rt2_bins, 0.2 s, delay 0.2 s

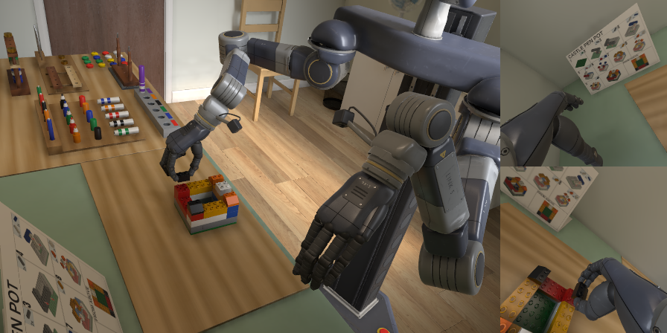R 479 -291 124, 1 0 -100, 97 -25 1, 26, tips 15 27 124, 23 68 125, 6 68 125, -10 43 56, -22 42 51. L 547 187 288, 0 0 -100, -100 0 0, 96, tips 15 12 123, 21 -106 124, 4 -106 125, -13 -107 122, -28 -104 102. Base. Camera 962 393 718, -61 -57 -55, -74 66 12

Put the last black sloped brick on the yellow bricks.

0 128 128 126 128 128 128 225 128 131 126 127 125 128 128 126 127 128 128 128 128 128 128 128 128 128 128 128 128 0 128 128 128 128 128 128 128 128 128 128 128 128 128 128 128 128 128 128
